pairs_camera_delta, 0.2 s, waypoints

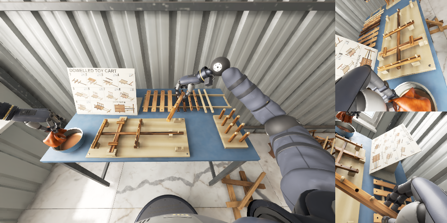R 75 -84 595, -18 66 73, -90 -41 15, 12, tips 15 33 124, 24 59 125, 5 59 125, -10 43 56, -22 42 51. L -531 89 524, 0 69 72, -91 31 -29, 0, tips 14 -39 125, 20 -51 126, 4 -49 126, -12 -46 122, -28 -88 110. Base. Camera 579, 0 -69 -73

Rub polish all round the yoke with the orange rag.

R: position x=+30 y=+19 z=+16 rotation rx=+1.5 ry=-4.7 rz=-7.9 grip=-11 thumb thumb_x=+2 thumb_y=+20 thumb_z=-7 index index_x=-1 index_y=-8 index_z=-3 middle middle_x=+0 middle_y=-11 middle_z=-5 ring ring_x=+0 ring_y=-1 ring_z=+0 little little_x=+0 little_y=+0 little_z=+0 | L: position x=+0 y=+0 z=-1 thumb thumb_x=+5 thumb_y=-30 thumb_z=-14 index index_x=-1 index_y=+18 index_z=-8 middle middle_x=+1 middle_y=+8 middle_z=-5 ring ring_x=+0 ring_y=-1 ring_z=+0 little little_x=+0 little_y=+0 little_z=+0 | base forward=+0 left=+0 turn_left=+0.0
